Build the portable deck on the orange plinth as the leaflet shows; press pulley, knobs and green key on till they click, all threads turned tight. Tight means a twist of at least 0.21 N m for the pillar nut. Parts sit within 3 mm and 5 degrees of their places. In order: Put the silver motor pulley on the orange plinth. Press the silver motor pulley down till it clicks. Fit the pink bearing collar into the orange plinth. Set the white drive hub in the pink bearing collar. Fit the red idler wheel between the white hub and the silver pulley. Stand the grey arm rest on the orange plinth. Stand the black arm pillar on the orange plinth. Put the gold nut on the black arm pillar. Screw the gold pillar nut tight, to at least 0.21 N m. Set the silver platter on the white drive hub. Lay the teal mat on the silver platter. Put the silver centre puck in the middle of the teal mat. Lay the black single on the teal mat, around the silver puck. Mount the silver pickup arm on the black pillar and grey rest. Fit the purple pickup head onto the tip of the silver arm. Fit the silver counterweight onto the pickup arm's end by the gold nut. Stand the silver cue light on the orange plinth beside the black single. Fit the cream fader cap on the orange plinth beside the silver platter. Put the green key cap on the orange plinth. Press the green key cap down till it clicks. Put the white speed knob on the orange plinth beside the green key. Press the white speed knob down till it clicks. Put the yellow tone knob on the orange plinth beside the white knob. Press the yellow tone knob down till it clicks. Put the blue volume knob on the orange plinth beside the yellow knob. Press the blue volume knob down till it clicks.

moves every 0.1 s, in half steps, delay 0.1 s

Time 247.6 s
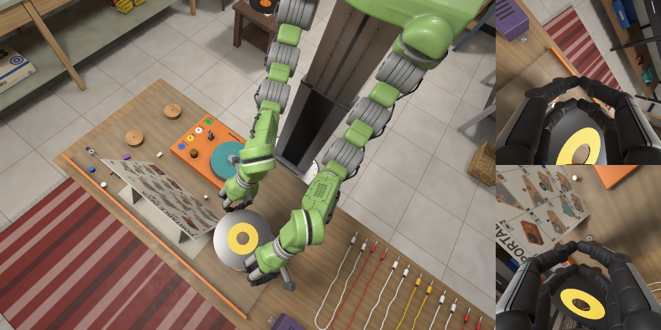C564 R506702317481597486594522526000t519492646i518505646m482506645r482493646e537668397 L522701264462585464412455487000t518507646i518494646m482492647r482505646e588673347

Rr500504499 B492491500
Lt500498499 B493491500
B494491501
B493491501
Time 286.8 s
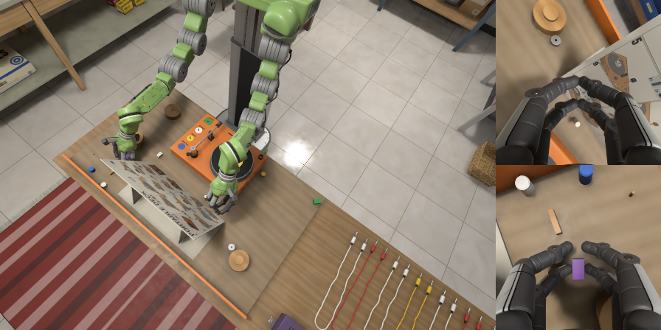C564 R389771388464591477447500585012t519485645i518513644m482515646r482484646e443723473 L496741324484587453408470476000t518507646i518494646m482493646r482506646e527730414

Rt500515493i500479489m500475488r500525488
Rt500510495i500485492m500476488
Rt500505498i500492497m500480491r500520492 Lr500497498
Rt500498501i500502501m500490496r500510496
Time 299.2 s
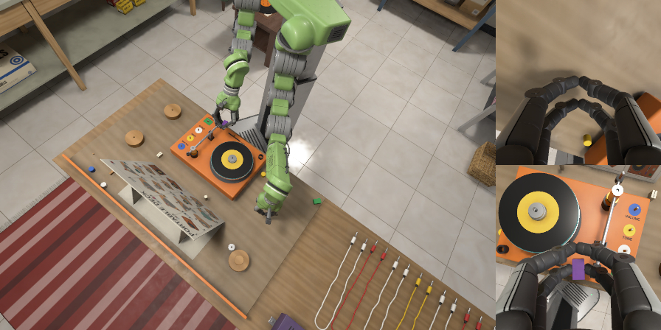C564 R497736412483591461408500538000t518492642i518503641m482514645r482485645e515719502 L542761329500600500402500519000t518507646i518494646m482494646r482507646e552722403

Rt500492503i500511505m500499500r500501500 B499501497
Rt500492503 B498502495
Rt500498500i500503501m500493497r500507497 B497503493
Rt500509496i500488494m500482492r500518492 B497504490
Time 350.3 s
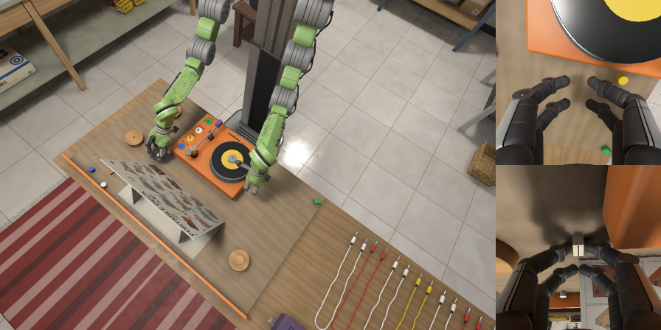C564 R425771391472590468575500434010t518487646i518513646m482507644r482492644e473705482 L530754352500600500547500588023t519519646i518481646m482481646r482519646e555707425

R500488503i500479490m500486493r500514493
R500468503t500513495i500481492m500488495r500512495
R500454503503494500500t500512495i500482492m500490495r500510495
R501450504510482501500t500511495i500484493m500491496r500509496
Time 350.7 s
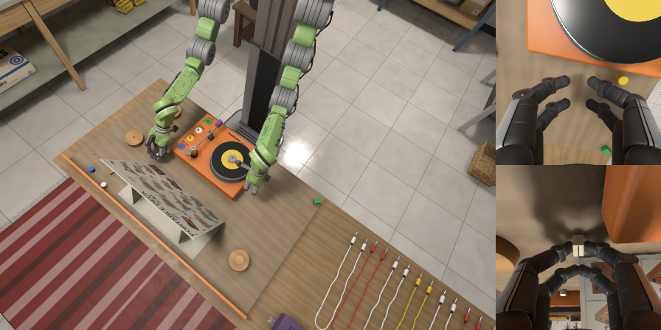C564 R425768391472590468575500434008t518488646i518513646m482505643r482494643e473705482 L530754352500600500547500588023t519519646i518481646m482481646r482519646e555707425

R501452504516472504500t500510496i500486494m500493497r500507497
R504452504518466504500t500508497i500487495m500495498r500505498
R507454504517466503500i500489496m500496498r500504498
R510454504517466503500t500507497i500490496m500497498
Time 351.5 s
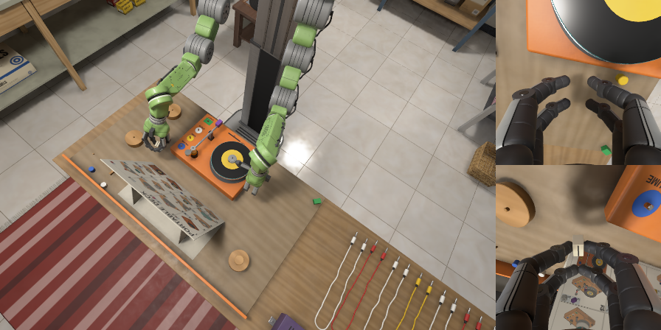C564 R429750392479595477595514472010t518488646i518513646m482506644r482493644e471699478 L530754352500600500547500588023t519519646i518481646m482481646r482519646e555707425

R527464510517466500500
R528468511516466499500i500491497m500497499r500503499
R531470511513464499500t500506498r500502499
R535474513513464499500
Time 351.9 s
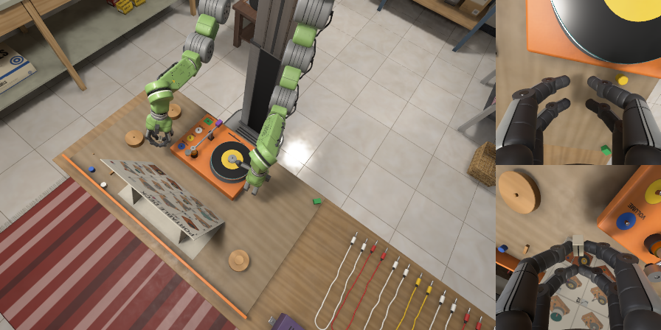C564 R434743393484597483599516498009t518488646i518513646m482506644r482493644e472695476 L530754352500600500547500588023t519519646i518481646m482481646r482519646e555707425

R537476514513464499500
R537478514513464499500m500498499
R540482514513464499500t500505498i500492497r500501500
R541486516514464497500i500493497m500499500
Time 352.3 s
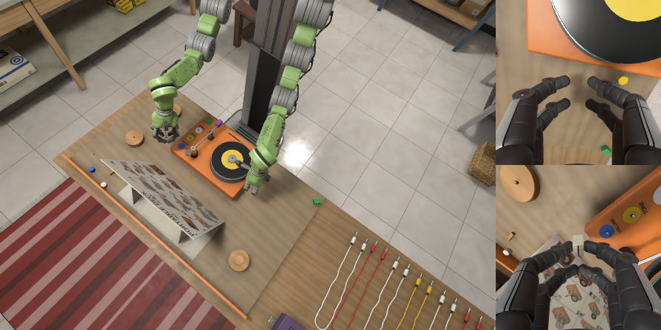C564 R441738396488599487596514524010t518488647i518513646m482506644r482493644e474694475 L530754352500600500547500588023t519519646i518481646m482481646r482519646e555707425

R541488516513464496500r500501500
R540488514511464494500t500504498i500494498m500500501r500501500
R542490514510464496500r500500499
R541492516510464496500r500499500
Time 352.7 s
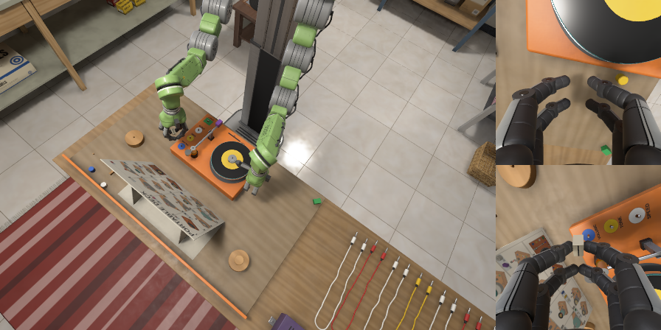C564 R450735398493600493587509549010t518488647i518514646m482507645r482493645e476692474 L530754352500600500547500588023t519519646i518481646m482481646r482519646e555707425

R541494516510464493500m500500499
R541496516510462493500t500505498i500492497m500498498r500502499
R542498517508462494500t500506498i500491497m500497498r500503499
R544498516507464493500t500507497i500489496m500496498r500505498
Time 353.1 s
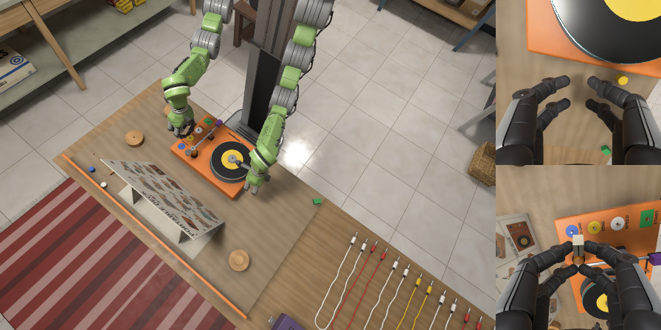C564 R459734401498600499571502570010t518488646i518514646m482507644r482492644e479690474 L530754352500600500547500588023t519519646i518481646m482481646r482519646e555707425

R542498514508464492500t500508497i500488495m500495498r500506498
R541498516508464492500
R541498516508464492500
R544498516506464492500i500489496r500504498
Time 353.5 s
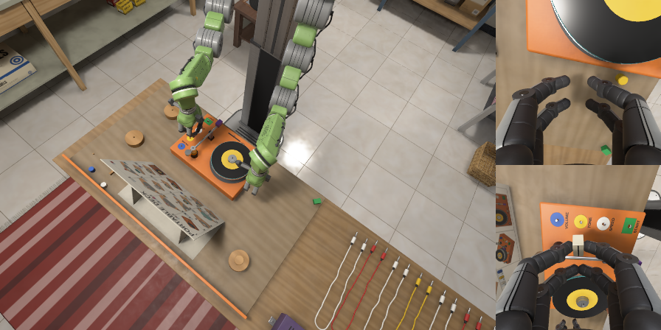C564 R468734403502600505550495586009t518488646i518513646m482506644r482494644e482688475 L530754352500600500547500588023t519519646i518481646m482481646r482519646e555707425

R542498514504464490500
R541498516506464489500t500507498i500490497m500496499r500503499
R541498516506464489500m500497499
R542500517506464489500
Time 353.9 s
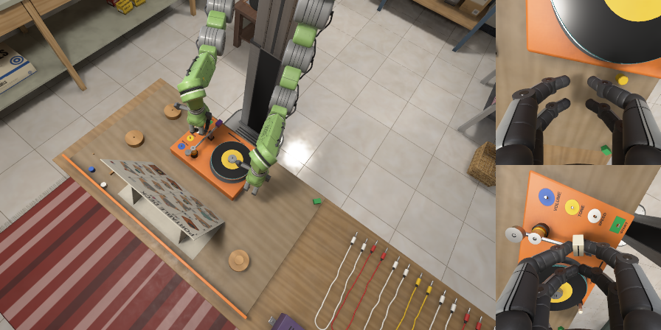C564 R477734406507599510526489596009t518488646i518513646m482506644r482494644e485686475 L531754352500600500547500588023t519519646i518481646m482481646r482519646e555707425

R544502516504464487500t500505498i500492497m500499500r500501500
R542502514504464487500t500504498i500494497m500501500r500499500
R541502516503464489500t500503498i500496498m500502500r500498500
R541502516501464487500t500502499i500497499m500503501r500497501
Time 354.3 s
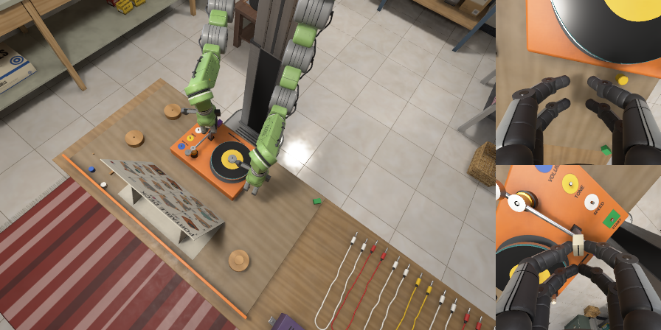C564 R486735409512598516499484599010t518487647i518513647m482507645r482493645e487684475 L530754352500600500547500588023t519519646i518481646m482481646r482519646e555707425

R541506516503464486500t500503499i500496499m500501501r500498501
R541506516503466486500t500506498i500491497m500496499r500504499
R541508516501466484500t500508497i500488495m500493497r500507497
R540510514501466484500r500506497
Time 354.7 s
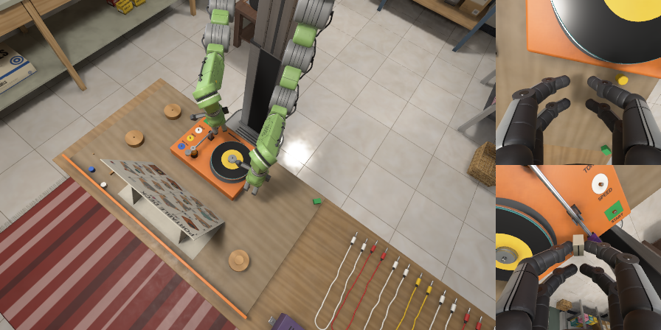C564 R494736411516596521473484595010t518487646i518514647m482508645r482491645e490682475 L530754352500600500547500588023t519519646i518481646m482481646r482519646e555707425

R540514514500464483500i500490497m500497499r500503499
R537518514500466483500t500506498i500492498r500502500
R534524514500466483500m500499500r500501500
R533526513499466484500t500505499i500493498m500499500r500501500
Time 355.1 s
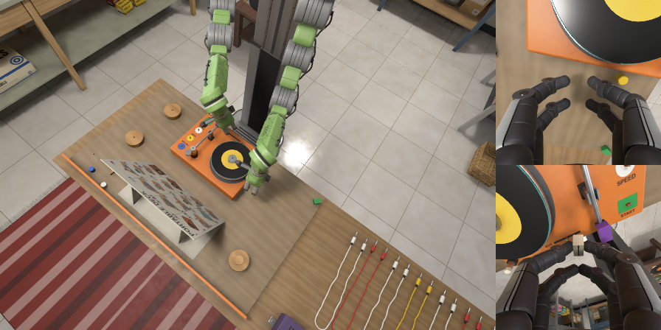C564 R503739414521594526448488585010t518488646i518514647m482506644r482493644e492682475 L530754352500600500547500588023t519519646i518481646m482481646r482519646e555707425

R531530511497466483500t500504499i500494498m500501500r500499500
R528532511499468482500t500503499i500495498m500502501r500498501
R524534510499472484500i500496499m500502501r500498501
R518538510497480489500t500502499m500502501r500498501
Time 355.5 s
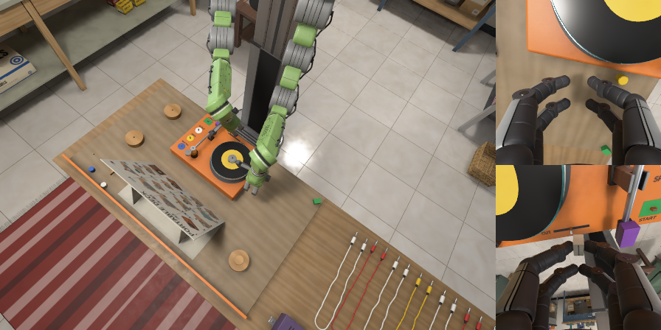C564 R509745415525592532429495570010t518488647i518514647m482507645r482492645e494684473 L530754352500600500547500588023t519519646i518481646m482481646r482519646e555707425

R513530507497490494500i500497499m500502501
R506516506r500498500
R501502504t500502499m500502500
hold
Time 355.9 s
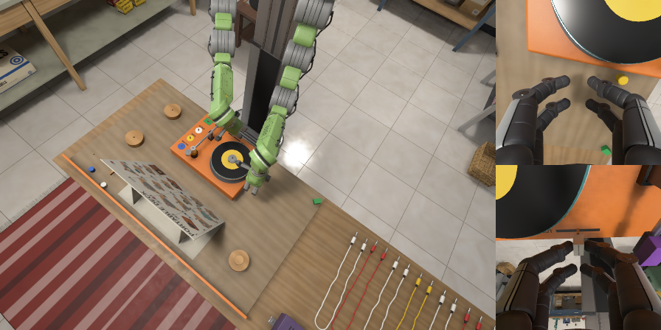C564 R512751416526590533422500563011t518487647i518514647m482509646r482490646e495686473 L530754352500600500547500588023t519519646i518481646m482481646r482519646e555707425

Ri500497499
R499500501501500499500
R499504501507498499500t500503499i500495498m500498500r500501500
R499508501507498499500t500504498i500494497m500497499r500503499
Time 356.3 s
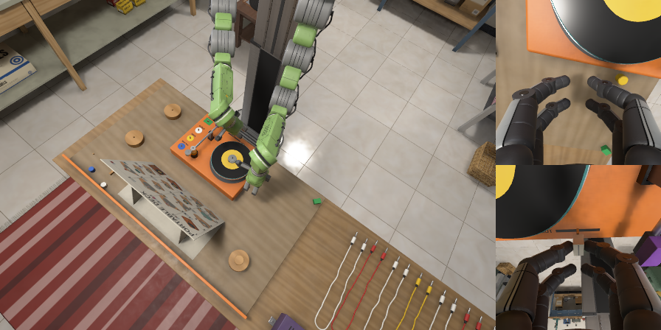C564 R512752416527590533422500563011t518487647i518514647m482511646r482489646e495686473 L530754353500600500547500588023t519519646i518481646m482481646r482519646e555707425

R500508503
R500508503i500495498
R500508506i500494498m500498499
R500508506t500506498i500491497m500496499r500504499
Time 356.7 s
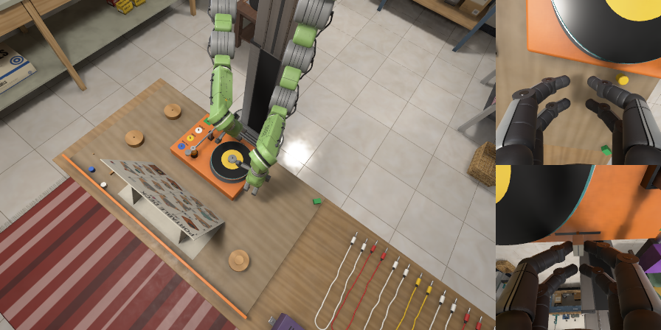C564 R512754416527589537422498562010t518487646i518514647m482508645r482492645e495685470 L530754352500600500547500588023t519519646i518481646m482481646r482519646e555707425

R501508504t500507497i500490496m500495498r500505498
R500510503
R500510503t500506498i500491497m500497499r500503499
R500506503m500498499r500502499
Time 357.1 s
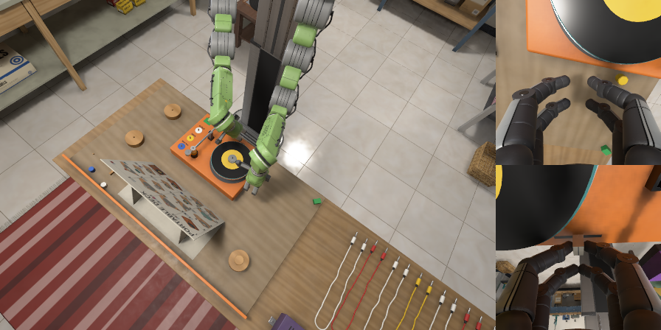C564 R512756416527589537422498562009t518488646i518513646m482506644r482493644e495686470 L530754353500600500547500588023t519519646i518481646m482481646r482519646e555707425

Ri500492497
Rm500499499r500501499
Rt500505499i500493498
Rt500504499i500494498m500500501r500500501
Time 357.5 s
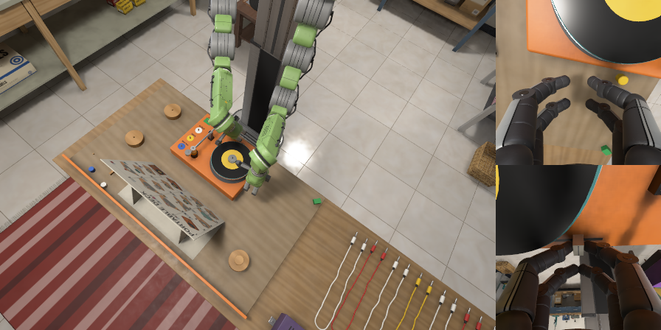C564 R512757416527589537422498562010t518488646i518513647m482507644r482493644e495687470 L530754352500600500547500588023t519519646i518481646m482481646r482519646e555707425

hold
Rt500503498i500496498m500500501r500500501
Rt500501499i500498499m500500499r500500499
Rt500499500i500501500
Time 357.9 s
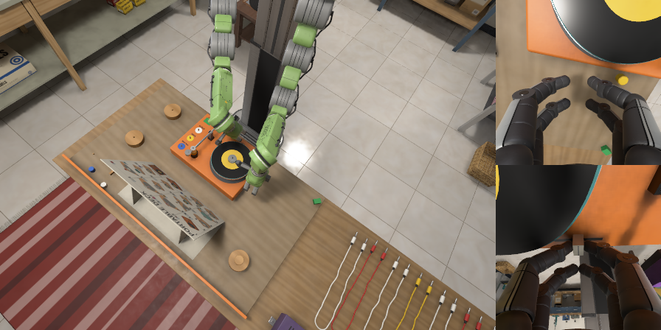C564 R512757416527589537422498562010t518487647i518514647m482507646r482492646e495687470 L530754352500600500547500588023t519519646i518481646m482481646r482519646e555707425

Rt500499500i500501500m500501499r500499499
Rt500498500i500502500m500502500r500498500
Rt500497500i500503500m500503500r500497500
Rt500494500i500505500m500507500r500493500
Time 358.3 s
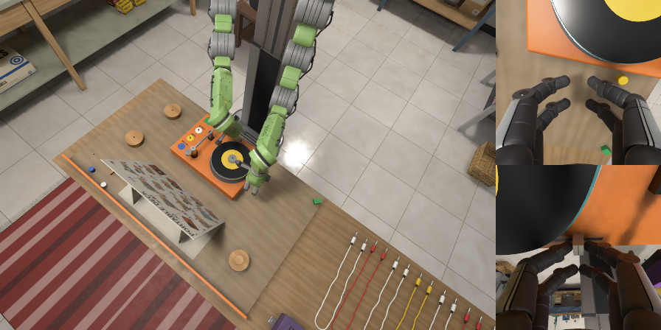C564 R512757416527589537422498562013t518486647i518515647m482508644r482491644e495687470 L530754352500600500547500588023t519519646i518481646m482481646r482519646e555707425

Ri500504500m500508501r500492501
Rt500497500i500502500m500508502r500493502
Rr500495502
Rm500503501
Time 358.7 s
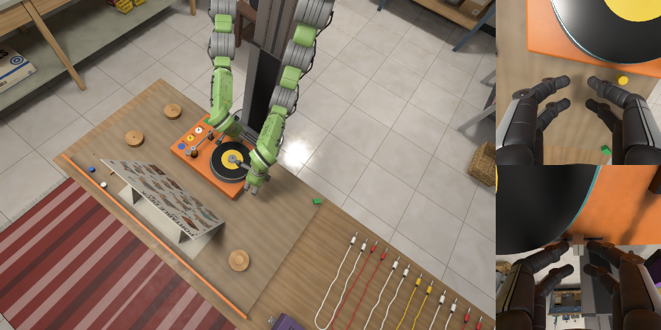C564 R512757416527589537422498562023t518480647i518519647m482516645r482484645e495687470 L530754352500600500547500588023t519519646i518481646m482481646r482519646e555707425

R499498504
Rm500502500r500499500
Rr500499500
hold
R500496503 L503498503t500504500i500496500m500496500r500504500
R500480503 L523500500500494497500t500505500i500495500m500495500r500506500
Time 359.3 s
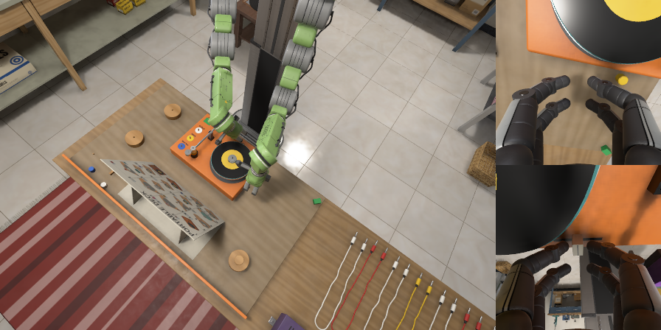C564 R512757416527589537422498562023t518480647i518519647m482520646r482481647e495687470 L531754352500600500547500588024t519520646i518480646m482480646r482519646e555707425

R499460504 L548502497500488494500
R494440506496500504500 L574504494500482494500
R484428510492500508500 L592504493500478492500
R456428518486498511500 L602504491500474489500
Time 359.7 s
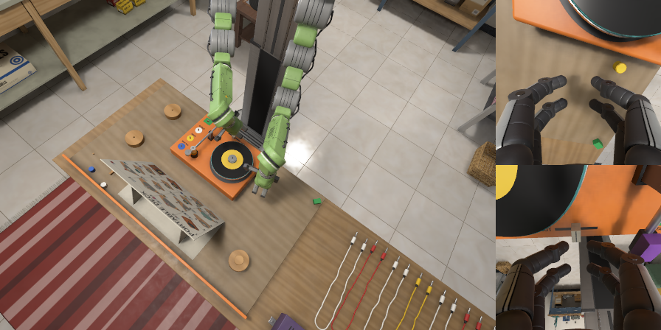C564 R511748416526590535422498562023t518480647i518519647m482520646r482481647e495684471 L542755351503600500539498592032t519524646i518476647m482476646r482524646e558707425

R428438527484498513500 L607504491500472489500
R404462534484500513500 L610506491499470487500
R394484535484500513500 L612506490499470487500
R390506537483498514500e473510558 L612508487497472486500
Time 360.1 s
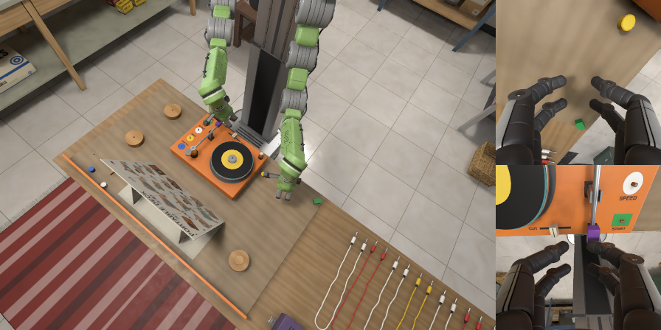C564 R496738421518596523422499563023t518480647i518519647m482520646r482481647e491681482 L564757349511599502519496598033t519524646i518476647m482476646r482525646e565708424

R391520535482498516500 L612506487497472486500
R398534534483500514500 L610508489496474487500
R407544534483500514500 L606504490496474487500
R421548528484500513500 L595506493494476489500
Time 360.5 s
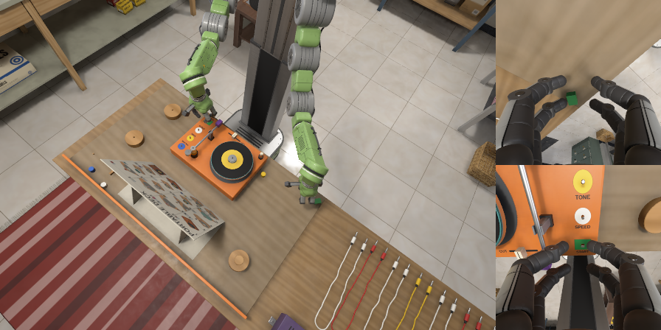C564 R474742427509599511422500562023t518480647i518519647m482520646r482481647e486686495 L587759346519598503500497600033t519524646i518476647m482476646r482525646e572707421

R434550524486500511500 L582504494496480490500
R446544520489500511500 L566502496497484492500
R459536516492500508500 L552500496497486492500
R477520508 L530500499
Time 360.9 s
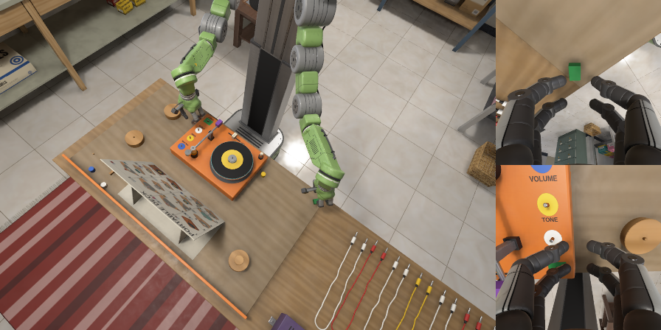C564 R462752431501600502422500562023t518480647i518519647m482520646r482481647e485693503 L604760344524597505486499599033t519524646i518476647m482476646r482525646e578705418

R492508506497500503500 L510500501
hold
hold
hold
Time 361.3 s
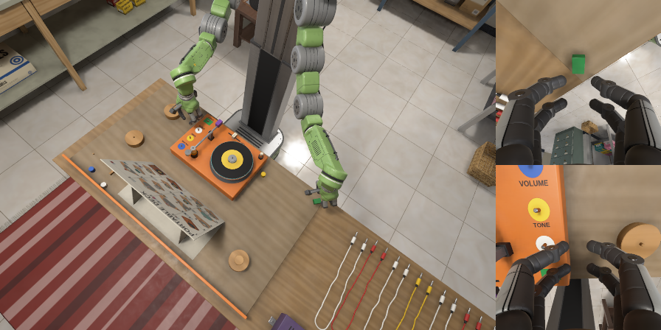C564 R460754431500600500422500562023t518480647i518519647m482520646r482481647e485695505 L606760344526597504483500599033t519524646i518476647m482476646r482525646e579705417

hold
hold
R500500503
hold
R500500503
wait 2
L500516503
L500534503
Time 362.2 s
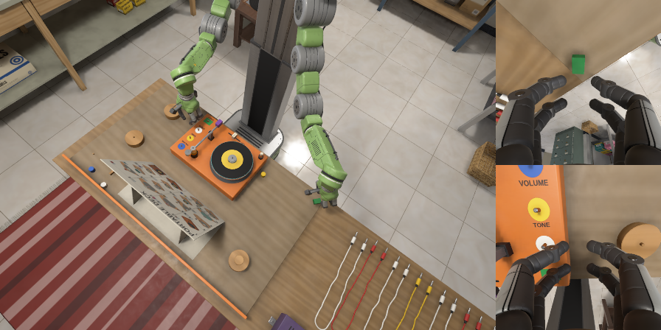C564 R460754431500600500422500562023t518480647i518519647m482520646r482481647e485695505 L606760344526597504483500599033t519524646i518476647m482476646r482525646e579705417

L503544503499500501500
L501540501
L501534504
L500524503
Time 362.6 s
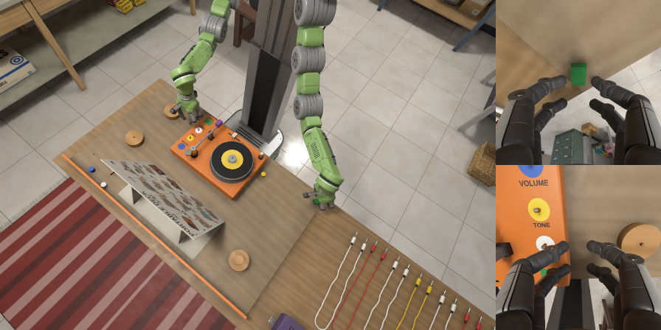C564 R460754431500600500422500562023t518480647i518519647m482520646r482481647e485695505 L606770343525597504483500599033t519524646i518476647m482476646r482525646e579706417

hold
L500502503
hold
hold
Lt500498500i500503500m500502500r500498500
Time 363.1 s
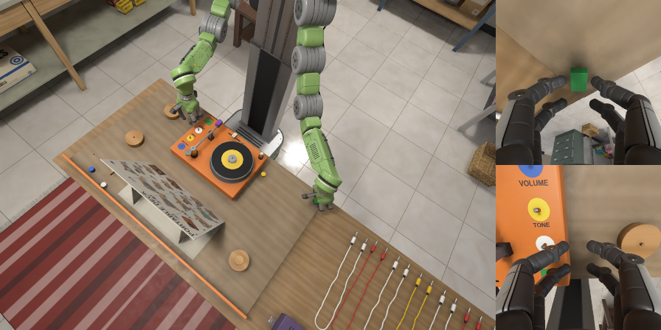C564 R460754431500600500422500562023t518480647i518519647m482520646r482481647e485695505 L606772343525597504483501599032t519524646i518476647m482476646r482525646e579706418

Lt500493500i500508500m500507500r500493500
L500498503t500489500i500512500m500511500r500489500
Lt500490500i500507500m500510500r500489500
Lt500499500i500502500m500504500r500496500
Lt500502499i500500499m500503500r500496500
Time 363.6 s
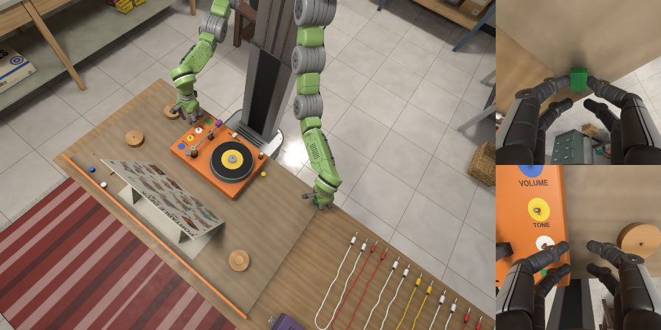C564 R460754431500600500422500562023t518480647i518519647m482520646r482481647e485695505 L606772343525597504483501599019t519517647i518482648m482486646r482515646e579706418

Lt500492497i500514495m500508497r500492497
Lt500484494i500523490m500518492r500482492
L500496503t500478491i500529486m500524487r500476487
L499480504m500518490r500482490
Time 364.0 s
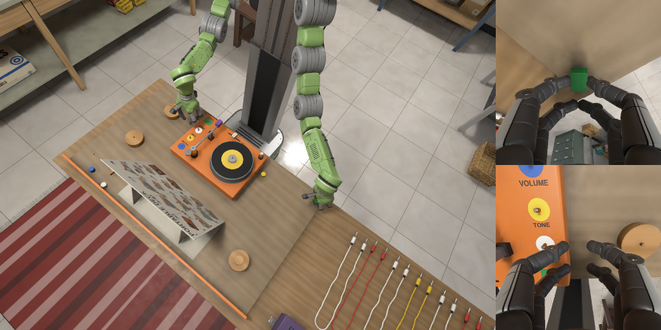C564 R460754431500600500422500562023t518480647i518519647m482520646r482481647e485695505 L607772343525597504483500599017t519516646i518484646m482494643r482506643e579706418

L499464504500502500500i500529486
L496456501500512500500
L490458499501522501500
L482464496500530503500
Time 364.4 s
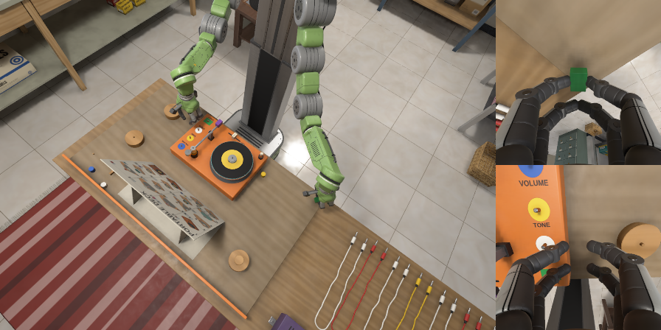C564 R460754431500600500422500562023t518480647i518519647m482520646r482481647e485695505 L606765343525597502491500600016t519516646i518484646m482495643r482505643e579706419

L475470492500534503500
L470476493501536501500
L467478490501536501500
L467480490501536501500
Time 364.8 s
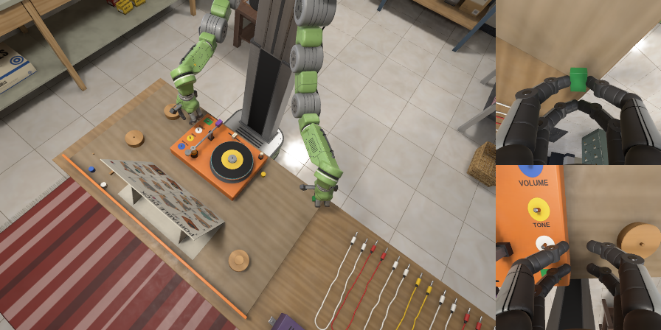C564 R460754431500600500422500562023t518480647i518519647m482520646r482481647e485695505 L601760341524597497513500599016t519516646i518484646m482495643r482505643e577707420

L467480490499536501500
L467480490499534501500
L469480492500534500500
L467482490499534499500
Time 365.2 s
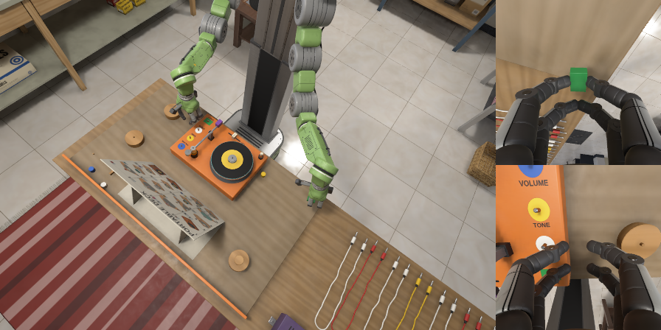C564 R460754431500600500422500562023t518480647i518519647m482520646r482481647e485695505 L594756338521597491537500593016t519516646i518484646m482495643r482505643e575707420

L467482490499536499500
L467480490499536499500
L469480492499532499500
L480488497499520499500
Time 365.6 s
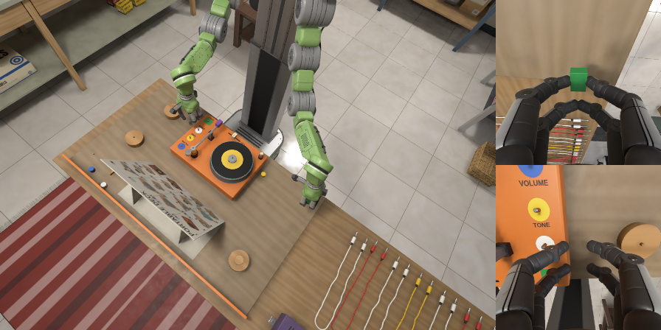C564 R460754431500600500422500562023t518480647i518519647m482520646r482481647e485695505 L587753336520597485559500580016t519516646i518484646m482495643r482505643e573707421

hold
hold
hold
L497472503503512500500
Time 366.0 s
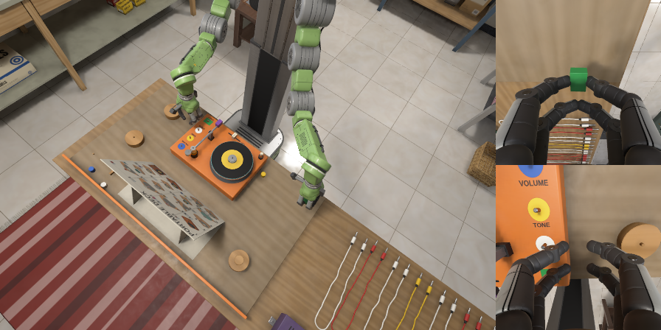C564 R460754431500600500422500562023t518480647i518519647m482520646r482481647e485695505 L586752335519597484564500577016t519516646i518484646m482495643r482505643e572707421

L493448504507526499500
L484432510510534499500
R497498506 L476434516510536499500
R482498516 L466436520511538500500
